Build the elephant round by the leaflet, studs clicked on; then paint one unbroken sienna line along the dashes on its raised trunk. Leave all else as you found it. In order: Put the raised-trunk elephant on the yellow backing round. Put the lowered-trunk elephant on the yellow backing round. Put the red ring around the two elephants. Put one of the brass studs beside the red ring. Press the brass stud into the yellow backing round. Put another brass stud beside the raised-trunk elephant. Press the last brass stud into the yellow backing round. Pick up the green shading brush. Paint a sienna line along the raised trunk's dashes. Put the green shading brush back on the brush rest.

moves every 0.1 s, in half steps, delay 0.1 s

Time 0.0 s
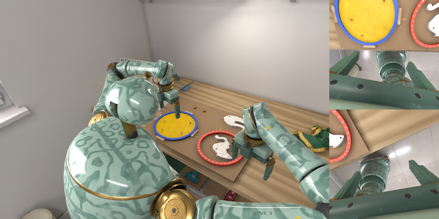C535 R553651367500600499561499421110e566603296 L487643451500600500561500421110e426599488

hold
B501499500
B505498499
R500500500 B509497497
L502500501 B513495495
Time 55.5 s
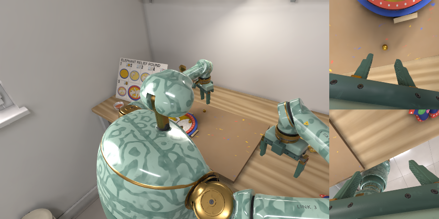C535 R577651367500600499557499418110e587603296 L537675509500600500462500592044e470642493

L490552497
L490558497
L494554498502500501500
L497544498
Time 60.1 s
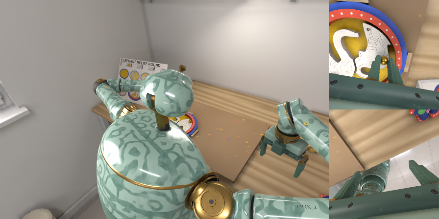C535 R577651367500600499557499418110e587603296 L474684490499600499436500576017e403618485

L498506499
L498506499
L500508500
L500510500
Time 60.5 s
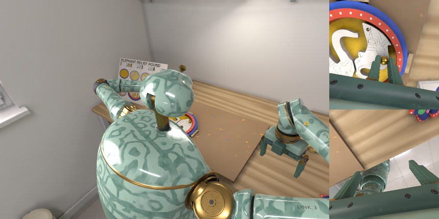C535 R577651367500600499557499418110e587603296 L474685490499600499436500577017e403618485

L497508500
L497504500
hold
hold
L498502499500500500510
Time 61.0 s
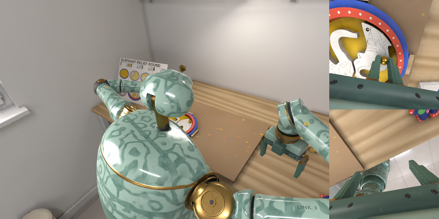C535 R578651367500600499557499418110e587603296 L474686490499600500436500577017e403618485

L498502499500500500508
hold
hold
L500496500
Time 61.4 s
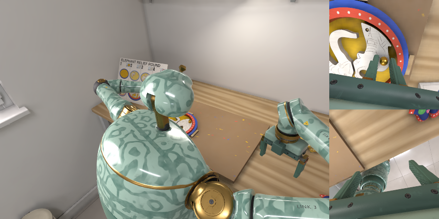C535 R577651367500600499557499418110e587603296 L474686490499600499436500577025e403618485

L500482500
L500470500
L498474499
L498486499
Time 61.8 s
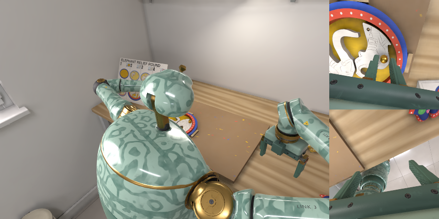C535 R577651367500600499557499418110e587603296 L474682490499600499436500577025e403617484

hold
hold
L500498500500500500475
hold
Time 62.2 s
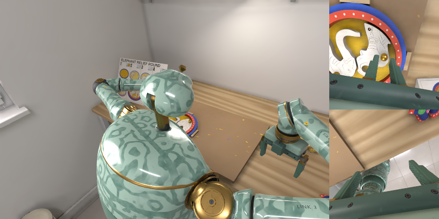C535 R577651367500600499557499418110e587603296 L474681490499600499436500577025e403617484

hold
hold
L498502499
L498508499
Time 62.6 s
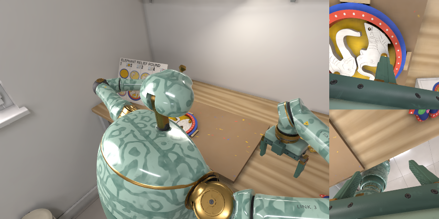C535 R577651367500600499557499418110e587603296 L474681490499600499436500577000e403617484

L500512500
L500510500
hold
hold
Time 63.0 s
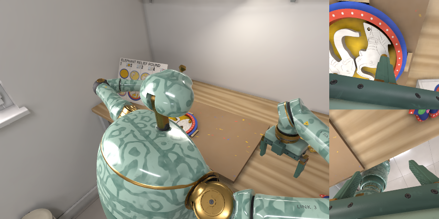C535 R577650367500600499557499418110e587603296 L474683490499600500436500577000e403617484

hold
L498508499
L498516499
L498518499
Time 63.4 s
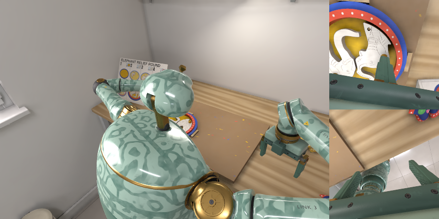C535 R577650367500600500557500418110e587603296 L474683490500600500436500577000e403617484

L498520499
hold
hold
L498508499
L498496499499500502512
